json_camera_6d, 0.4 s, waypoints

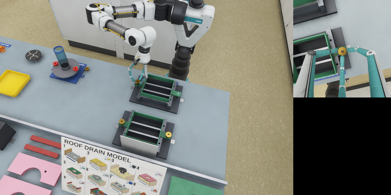R -47 -101 1198, -16 71 69, -51 -65 56, 29, tips 0 -24 199, 23 13 200, -11 7 196. Base. Camera 1861, 5 -56 -83
{"arm": {"position": [-0.047, -0.101, 1.198], "rotation": [-0.847, 0.259, -0.464, -0.507, -0.654, 0.561], "gripper": 0.029, "thumb": [0.000, -0.024, 0.199], "index": [0.023, 0.013, 0.200], "middle": [-0.011, 0.007, 0.196]}, "base": [0.000, 0.000, 0.000]}

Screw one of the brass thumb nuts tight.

{"arm": {"position": [-0.049, -0.098, 1.195], "rotation": [-0.848, 0.288, -0.445, -0.512, -0.663, 0.547], "gripper": 0.037, "thumb": [0.000, -0.024, 0.199], "index": [0.022, 0.013, 0.200], "middle": [-0.021, 0.011, 0.199]}, "base": [0.000, 0.000, 0.000]}
